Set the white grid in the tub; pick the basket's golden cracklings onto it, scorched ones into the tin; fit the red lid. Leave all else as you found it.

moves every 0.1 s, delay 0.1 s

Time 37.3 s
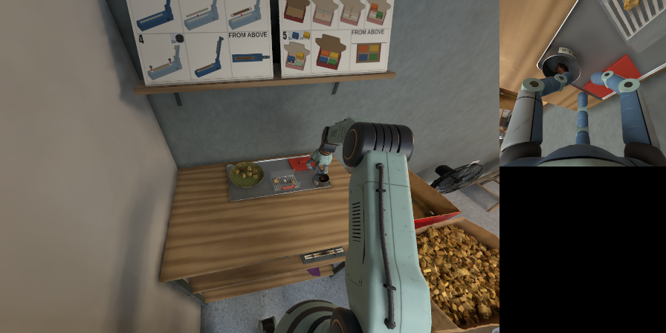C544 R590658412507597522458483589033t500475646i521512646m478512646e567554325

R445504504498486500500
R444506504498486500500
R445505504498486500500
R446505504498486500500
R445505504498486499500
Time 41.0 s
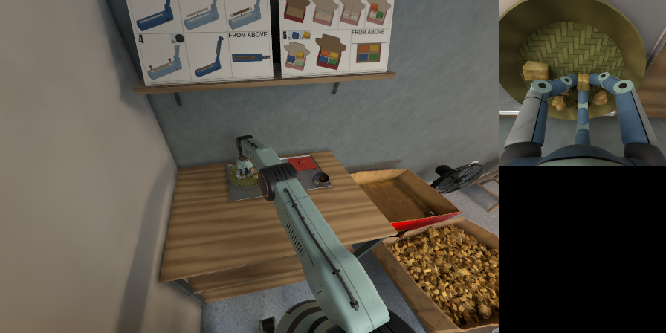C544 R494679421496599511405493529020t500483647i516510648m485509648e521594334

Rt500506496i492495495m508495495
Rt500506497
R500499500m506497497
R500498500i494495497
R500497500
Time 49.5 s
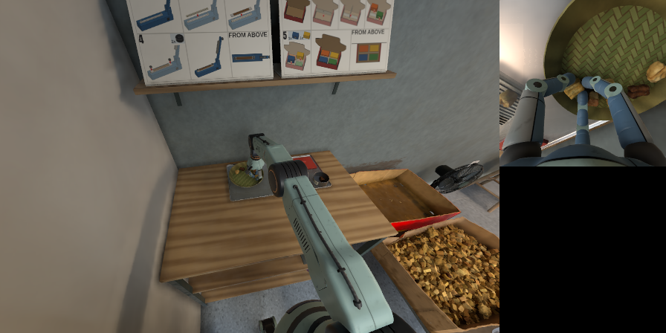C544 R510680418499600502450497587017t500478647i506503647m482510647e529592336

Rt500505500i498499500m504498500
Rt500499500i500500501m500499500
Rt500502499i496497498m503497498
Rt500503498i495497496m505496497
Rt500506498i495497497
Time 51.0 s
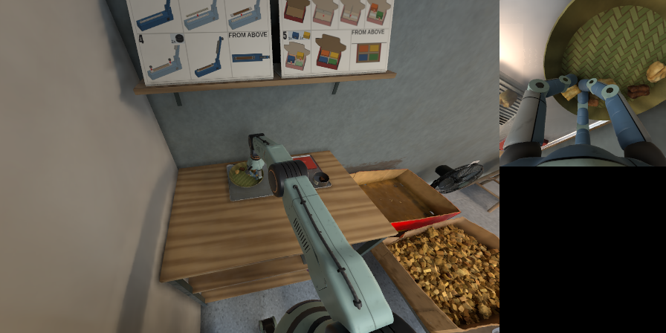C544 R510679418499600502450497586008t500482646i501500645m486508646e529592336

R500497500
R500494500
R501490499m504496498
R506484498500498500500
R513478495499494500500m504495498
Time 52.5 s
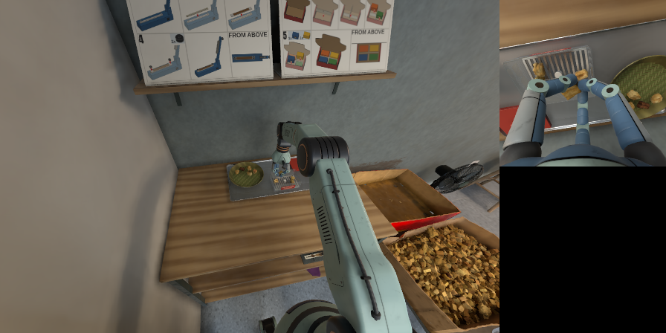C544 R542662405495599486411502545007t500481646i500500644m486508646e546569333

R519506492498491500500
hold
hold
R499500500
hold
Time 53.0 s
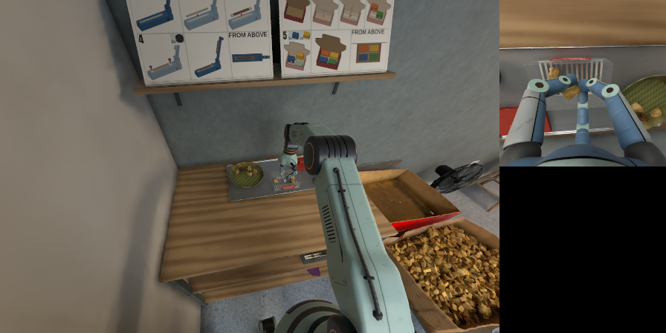C544 R548664402496599483406502535007t500481646i500500644m486508646e550567332

Rt500505498i499498499m503495497
R499501500500499501500
R497505499501496505500
R494510498502492509500
R493512498503490511500
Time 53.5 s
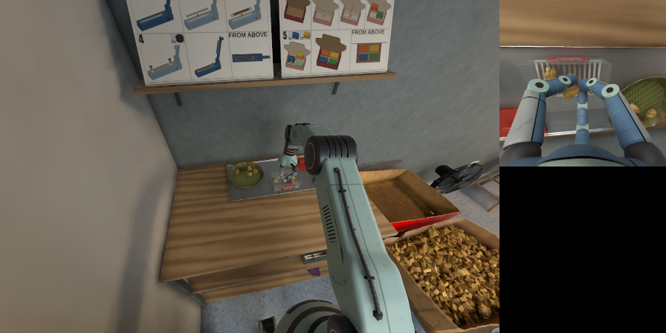C544 R547665402492598484405497531008t500482646i501500644m486508645e550567332

R493511498503490511500
R493511498504490512500
R493511499504490512500
R493511498503490511500
R494511498503491509500
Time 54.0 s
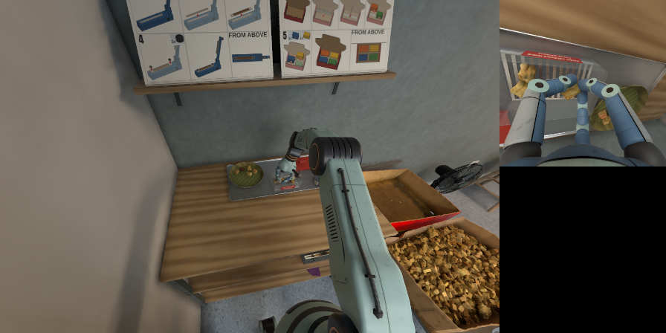C544 R543672401473595487404475511008t500482646i501500644m486508645e554569333

R496507499502495506500
hold
hold
hold
hold
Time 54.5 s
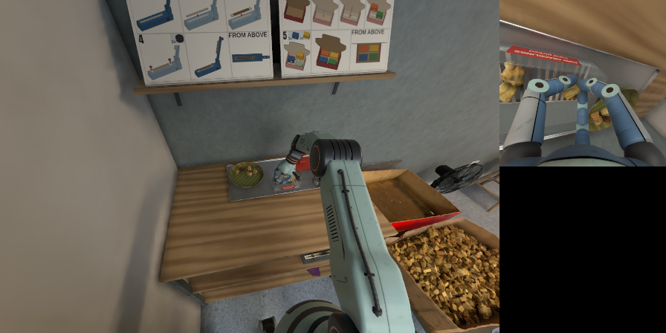C544 R541674400467594487406468505008t500482646i501500644m486508645e555571334

hold
Rt500503499i499499500m501498499
R500499500t500499500i499500500m501500500
R500498500t500498500i502501500m498501500
R500495500t500496500i504502500m497502500
R500484500t500490500i516509501m490505500
R498473501i520512502m491505501
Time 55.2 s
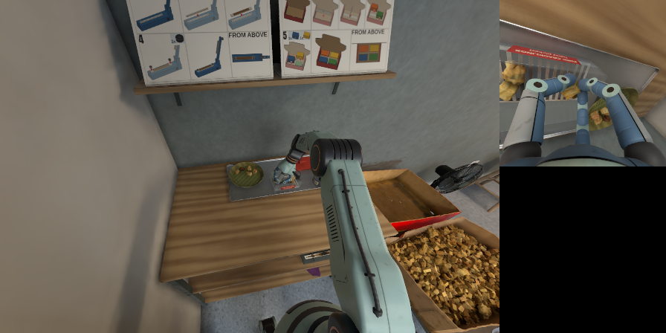C544 R541673400467594487406468505012t500479646i502500644m484509646e555570333

R488473506500504498500t500497500i517511502m495503501
R477479512501509496500
R471489515501513495500i505503501
R471499515502515494500
R473505514502516494500
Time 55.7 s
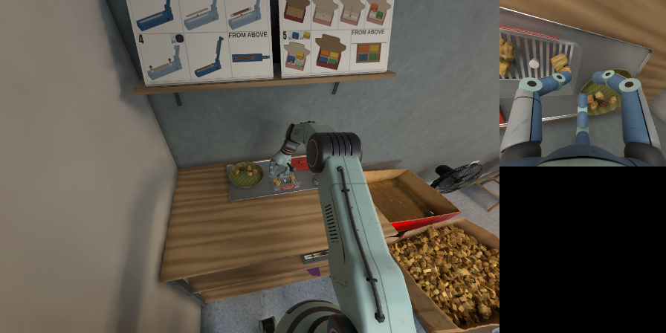C544 R533661405471595492405473516038t500472646i522513646m476513647e550565331

R474505514502516494500
R474506514503516494500
R475507513503516494500
R474508513502516494500
R474508513502516494500
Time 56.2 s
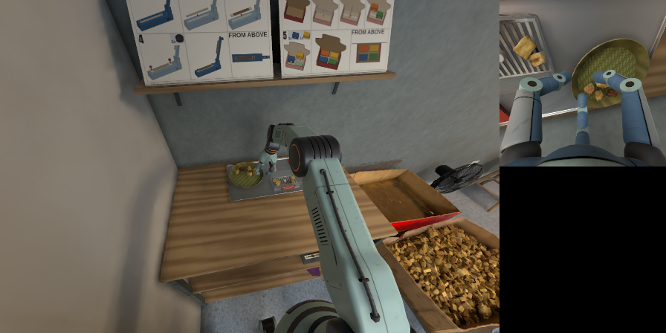C544 R519664413482598503411483543038t500473646i523513647m476513647e539568332

R472509515503517494500
R473510515503515494500
R478514512502512495500
R485516508501508497500
R492511504501504499500
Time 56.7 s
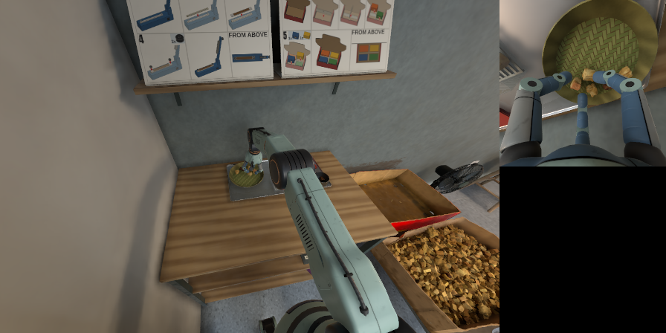C544 R505670421496599510425490566038t500473646i523513647m476513647e528582334

hold
hold
R500500500
hold
R500501500500501500500t500503500i498499500m503499500
R499507501500506501500i495498498m504498498
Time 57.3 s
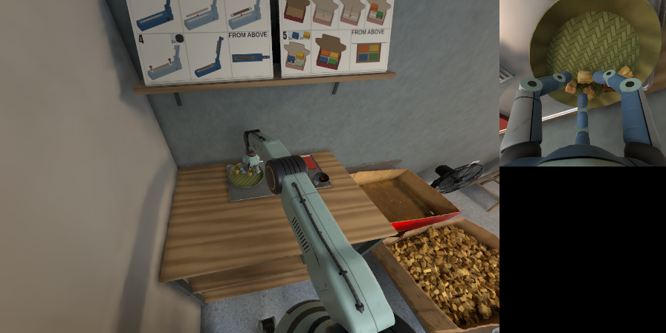C544 R503673422497599511428490568038t500473646i523513647m476513647e526587334

R497513502500512502500i498499500m502499500
R496515503501513502500t500502499i496498499m504498499
R497513503501512502500t500499501i501501501m499501501
R498508502501507501500t500503499i497498499m503498499
Rt500500501i502501501m499501501
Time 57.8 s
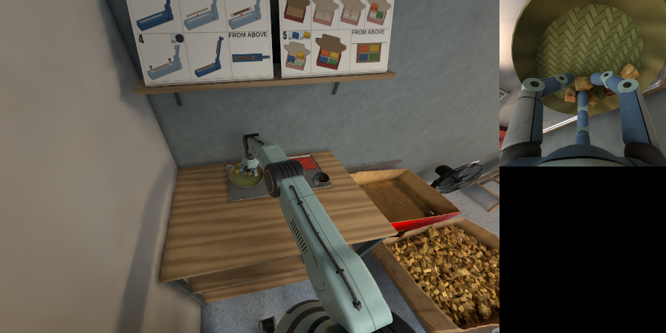C544 R502679423496599513442488580030t500476646i519511646m480511646e526592335

R500501500
hold
Rt500504500i496497500m504498500
R500500500m504497500
Rt500504500i495497500m504497500
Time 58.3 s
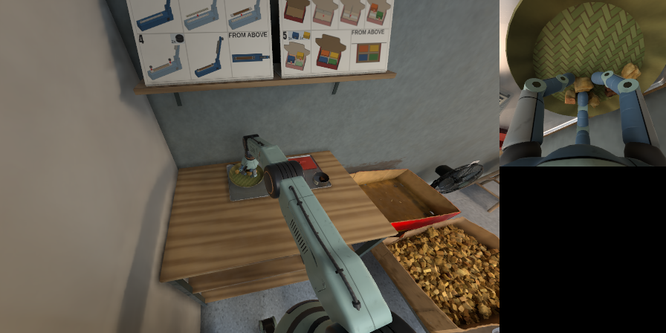C544 R502679424497599513443487581029t500478646i520512647m480512647e525592335

Rt500499500i499499499m501499499
Rt500503498i495497497m505497497
Rt500505497i493496496m508496496
Ri493497497m507497497
Rt500505499
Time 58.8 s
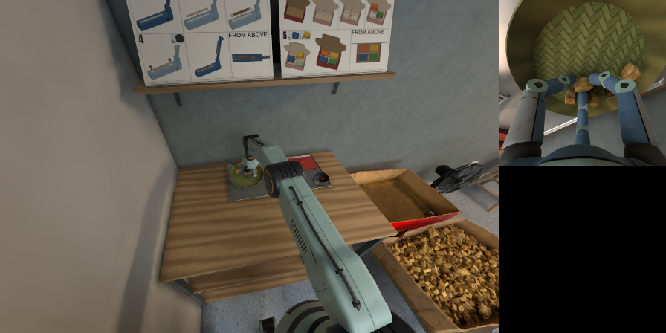C544 R502679423497599513443487581023t500480646i517509646m483510646e525592335

Rt500504499
hold
hold
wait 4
R500499500
R500498500
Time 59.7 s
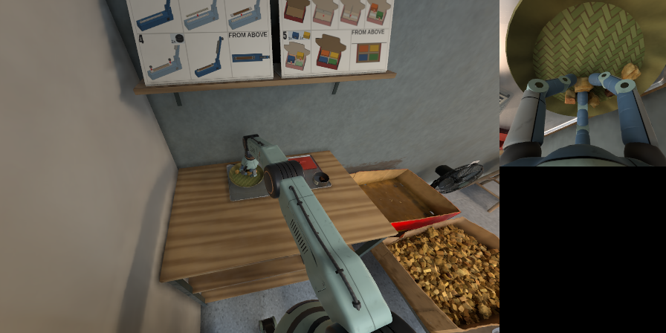C544 R502679424496599513443487581023t500481646i517509646m483510646e525592335

R500497500
R500496500
R501493500
R503488499
R511481497500502500500
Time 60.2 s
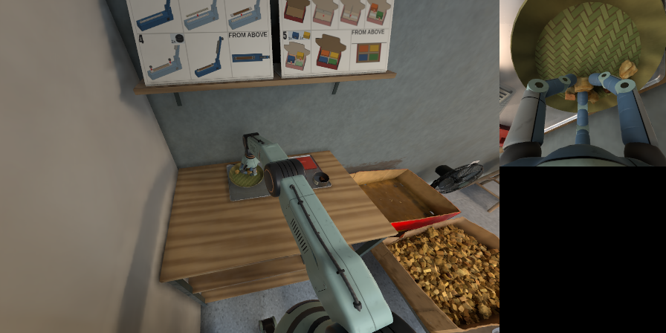C544 R502676424496599514443487581023t500481646i517509646m483510646e526590334

R521476496500504499500
R533477494500507499500
R542481491500509498500
R547486490501511498500
R548490490501511498500
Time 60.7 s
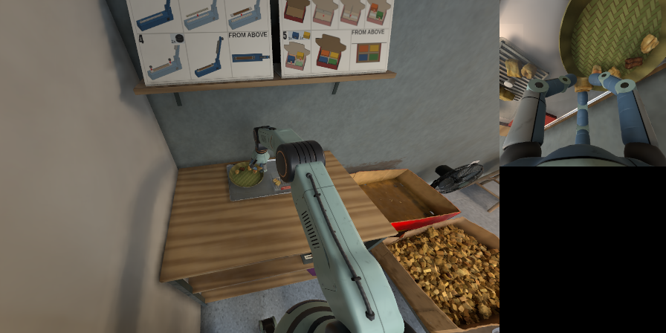C544 R518665420500599515453487587023t500481646i517509646m483510646e532572332

R550493490500512497500
R549495490500511497500
R549496491501511498500
R548497490501510498500
R539502492500508498500
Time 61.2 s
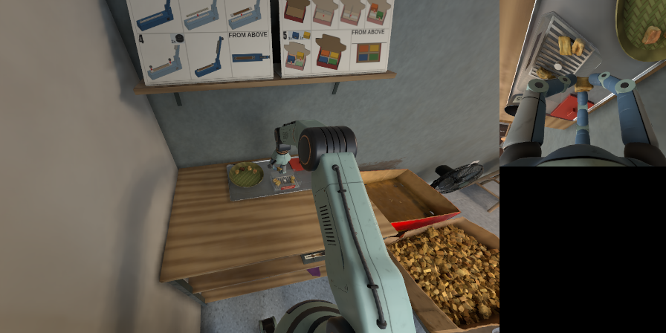C544 R546662414507598516472487595023t500481646i517509646m483510646e544559329

R529506495500506498500
R515506497
R504502499
hold
hold
hold
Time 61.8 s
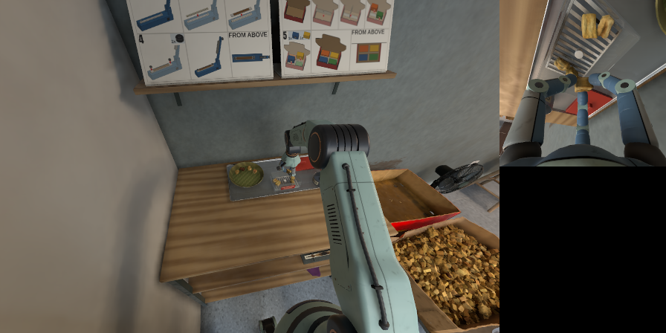C544 R556664412510598515479487597023t500481646i517509646m483510646e549557328

hold
R500516501500500502500
R500530501500500504500
R501530501501500504500
R501522501501500503500
R500513500
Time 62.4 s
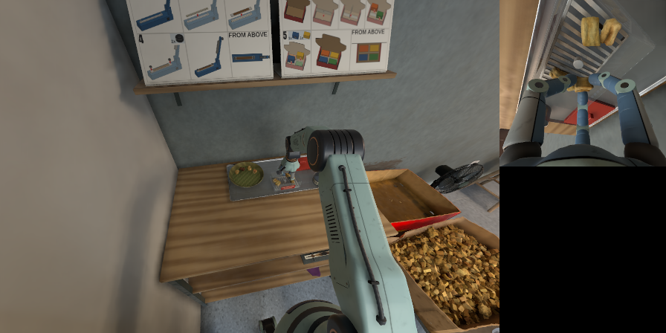C544 R556673412506599516479486597023t500481646i517509646m483510646e550562330

hold
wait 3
Ri496498498m505498498
R500499500t500501500i499499500m502499500
R500498500t500499500i501501500m499501500
R500495500t500497500i503502500m497501500
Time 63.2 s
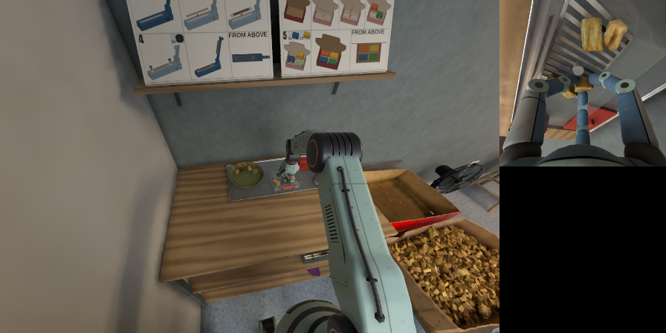C544 R556676412505599516479485597024t500481646i518510646m482510646e551564331

R500483500t500496500i503502500m496502500
R498470501500499500500t500496500m497501500
R487466504500497500500t500497500i502501500m498501500
R475469508500493499500m499501500
R464483512500488498500t500499500i501501500
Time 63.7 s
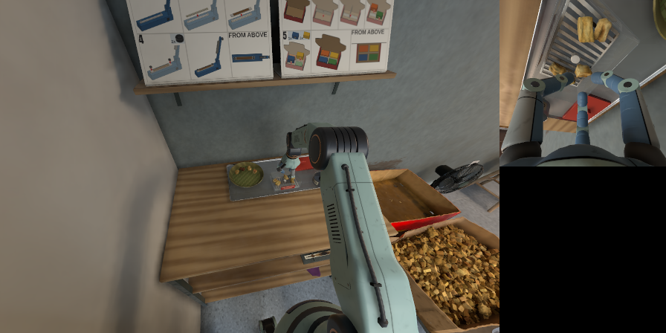C544 R554665413504599516477485596033t500476646i521512646m478512647e550559329

R458497514500484498500
R458506514500482497500
R461508514501482497500
R461510513501482498500
R461511513501483498500
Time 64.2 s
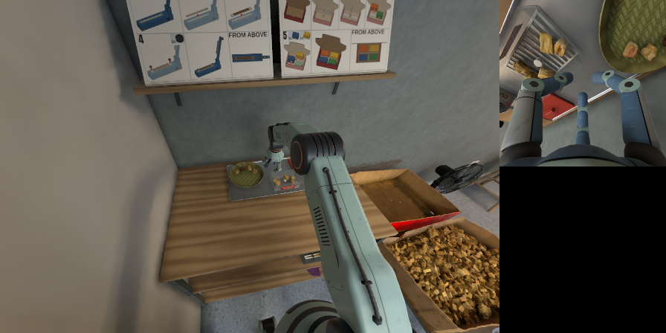C544 R533663421504598517450487586034t500475646i522512646m478513647e539565331

R461512513501483498500
R461514513501483498500
R468516511501487498500
R478517508500492499500
R490511504500496500500
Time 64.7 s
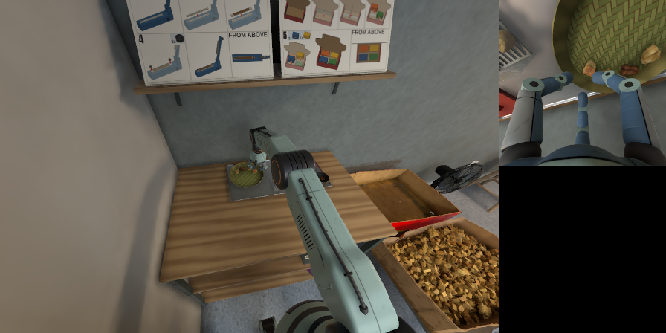C544 R512670428503598519426489566034t500475646i522512646m478513647e529584334

hold
R500499500
hold
R500501501
R500507501
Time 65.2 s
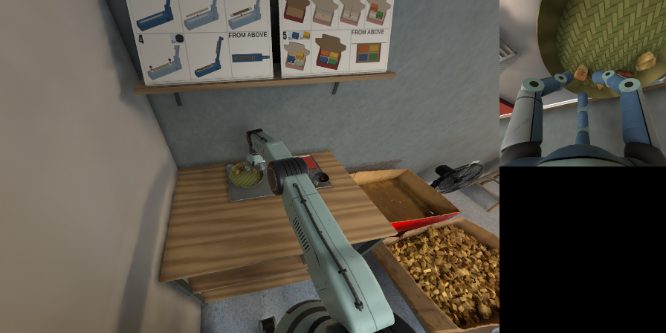C544 R510673429502598519424489564034t500475646i522512646m478513647e528589335

R500514501501500500500
R500515500
R500512500
R500507500
hold
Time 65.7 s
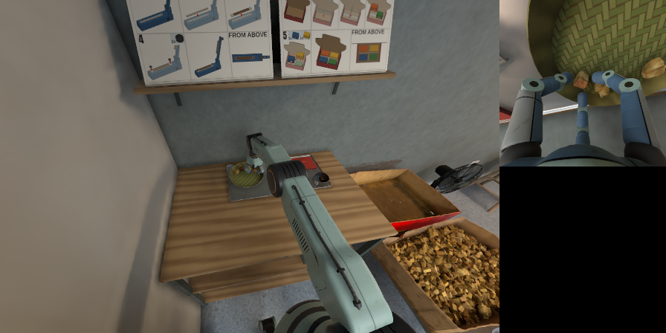C544 R510678429502598520424489563034t500475646i522512646m478513647e528593335

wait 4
Rt500499501
hold
R499501500
hold
R500501500
Rt500505500i496498500m504498500
R500500500
Rt500506500i496498500m504498500
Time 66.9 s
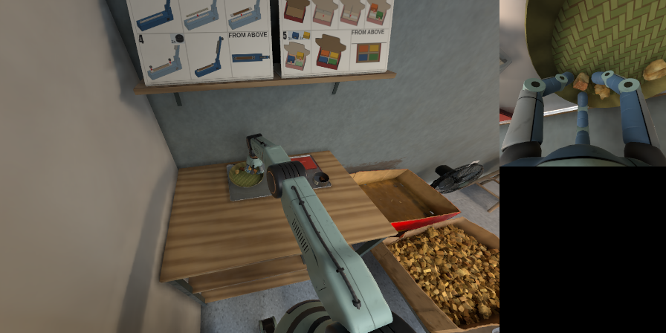C544 R510679429502598520424489564030t500477647i520512646m480512647e528593335

R500499501t500505500i496498500m504497500
Rt500505500i496498500m504497500
R500500500t500506500i496498500m504497500
Rt500502499i499499499m502499499
Rt500504497i495496497m506497497
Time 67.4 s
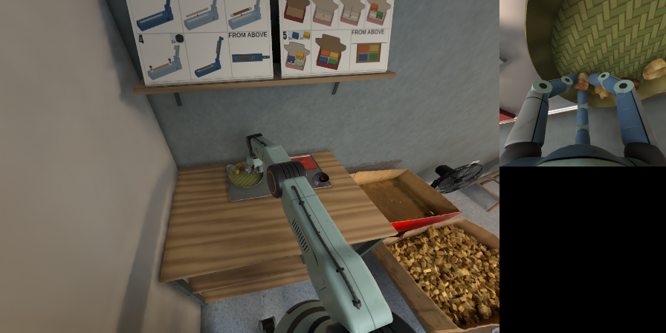C544 R510679429502598520424489564020t500484648i516510647m484509647e528593335

Rt500505497i493495496m508496496
Rm506496497
hold
Rt500505498m503498498
R500499500
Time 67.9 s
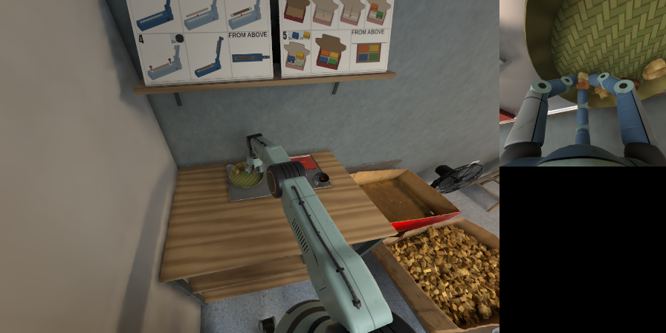C544 R510679429502598520424489564017t500484646i515509646m487508646e528593335

R500498500
R500498500
R500497500
R500494500
R501490499
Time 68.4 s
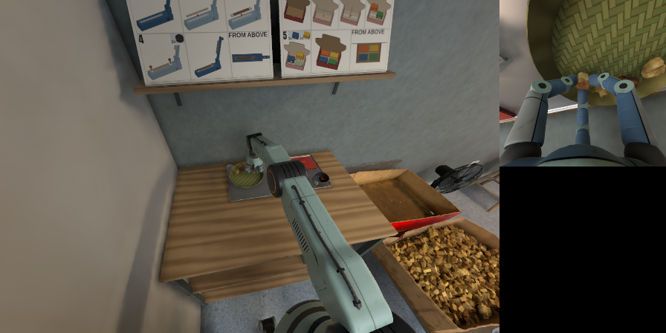C544 R510678429502598520424489564017t500484646i515509646m486508645e528593335

R506483495499499500500
R515476490497496500500
R526475484494492500500
R536478478491489501500i495494497m503498499
R541483474488486502500
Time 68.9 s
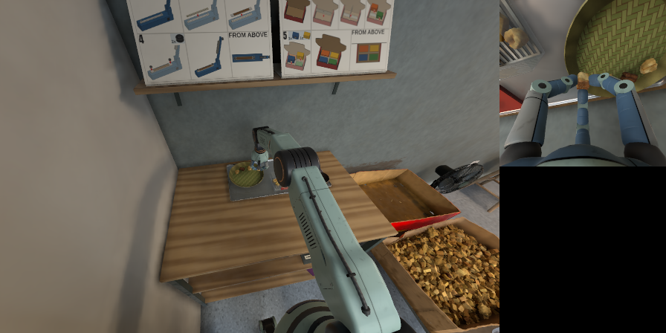C544 R518667423500599514418492557017t500484646i515509646m486508645e532579334

R542489473487486502500
R543494473488486501500
R544496472488485501500
R539500474489487501500
R532506479491490501500
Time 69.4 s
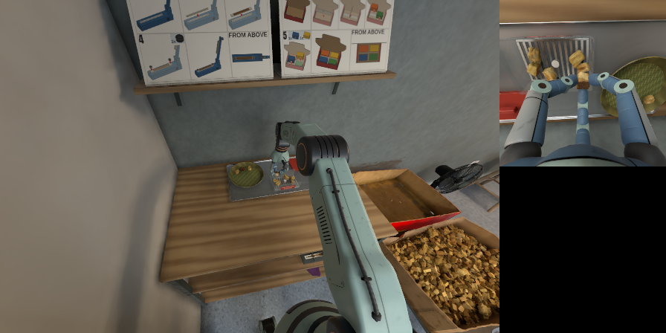C544 R541662408496600492406499534017t500484646i516509646m487508646e545567332

R521507487494494501500
R509504494
Rt500506497i494495497m502498499
R499500500500500499500
hold
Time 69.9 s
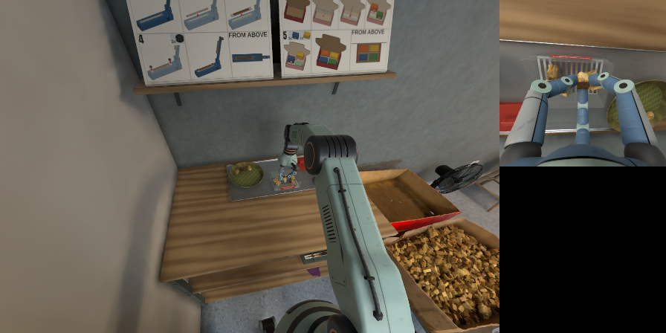C544 R548664402496599485404500527017t500484646i516509646m486508646e550567332

hold
R501515500
R501529500
R501530500499499500500
R501523500
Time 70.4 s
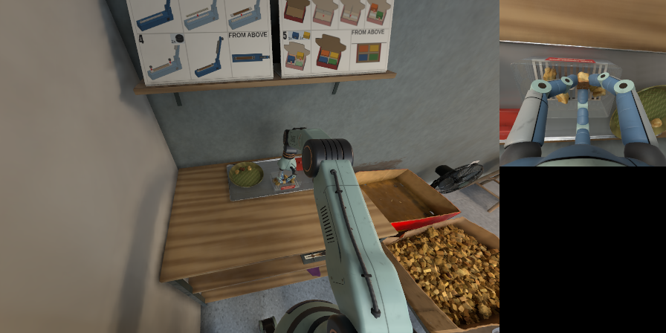C544 R548672402496599484404501527017t500484646i515509646m486508646e550571334

R501513500
R500503500t501505498i494494497m501498500
hold
hold
hold
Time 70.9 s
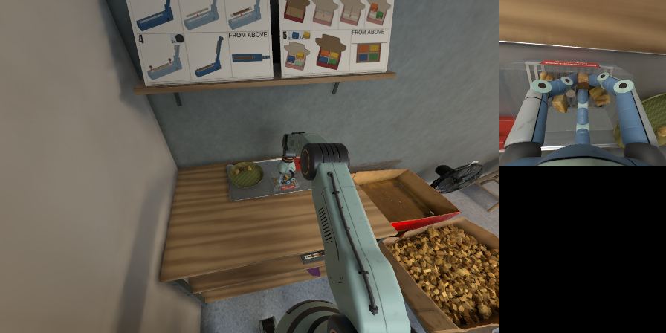C544 R549677402496599484404501527017t500484646i515509646m486508646e550575335

hold
hold
hold
hold
hold
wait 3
